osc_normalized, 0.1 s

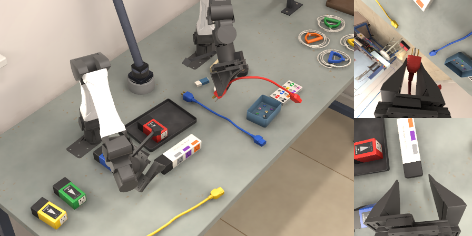R 328 -288 58, 7 59 -80, 100 -9 2, 72. L 384 -29 200, 54 -31 -78, -19 86 -47, 27. Camera 1185 -1160 1387, -48 55 -68, 76 65 -2

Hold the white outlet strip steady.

[0.003, -0.001, -0.001, -0.001, -0.003, -0.002, -0.91, 0.001, -0.001, 0.002, 0.000, 0.000, 0.000, 0.55]
